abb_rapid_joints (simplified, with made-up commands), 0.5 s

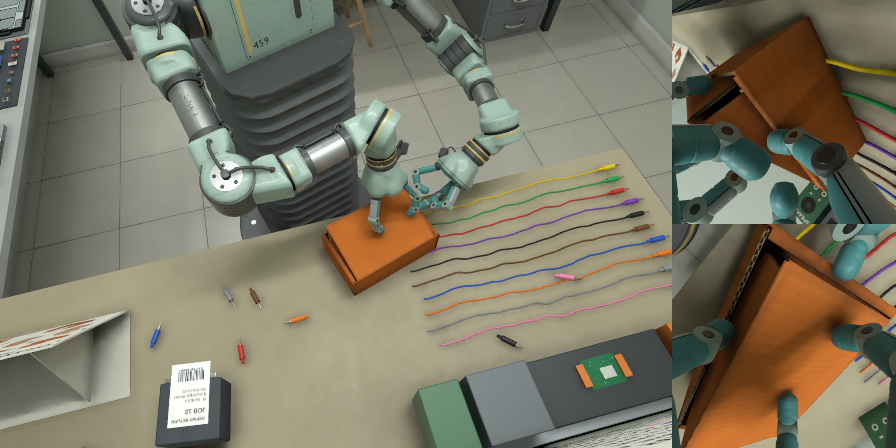R joints 75 9 -87 99 99 -113 126, 480 35 104, 23 0 -97, 97 -1 23, 77, tips 0 -49 146, 39 25 146, -36 25 146. L joints 32 35 -32 90 121 -88 -41, 492 118 77, 3 -83 -56, 2 56 -83, 13, tips 0 -6 144, 16 -10 108, -16 -9 108. Torso joints 401. Base. Camera 875 -270 944, -45 20 -87, 51 86 -7
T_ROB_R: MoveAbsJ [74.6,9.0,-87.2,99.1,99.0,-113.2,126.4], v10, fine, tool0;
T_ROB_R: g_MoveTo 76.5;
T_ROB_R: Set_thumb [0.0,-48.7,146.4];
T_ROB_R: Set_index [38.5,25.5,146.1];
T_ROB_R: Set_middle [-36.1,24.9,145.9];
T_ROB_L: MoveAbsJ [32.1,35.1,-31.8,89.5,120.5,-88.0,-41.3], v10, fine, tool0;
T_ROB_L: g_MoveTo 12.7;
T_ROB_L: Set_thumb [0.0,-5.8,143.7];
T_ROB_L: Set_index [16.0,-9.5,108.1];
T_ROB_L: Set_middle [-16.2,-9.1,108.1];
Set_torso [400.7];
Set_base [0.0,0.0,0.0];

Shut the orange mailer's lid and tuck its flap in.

T_ROB_R: MoveAbsJ [73.6,7.6,-85.1,86.7,113.0,-112.6,115.6], v100, fine, tool0;
T_ROB_R: g_MoveTo 79.1;
T_ROB_R: Set_thumb [0.0,-48.2,146.5];
T_ROB_R: Set_index [42.3,23.5,147.1];
T_ROB_R: Set_middle [-42.6,23.8,147.0];
T_ROB_L: MoveAbsJ [31.9,34.2,-32.5,88.5,119.1,-88.1,-41.5], v20, fine, tool0;
T_ROB_L: g_MoveTo 30.2;
T_ROB_L: Set_thumb [0.0,30.2,156.6];
T_ROB_L: Set_index [16.1,-9.6,108.0];
T_ROB_L: Set_middle [-16.3,-9.2,108.1];
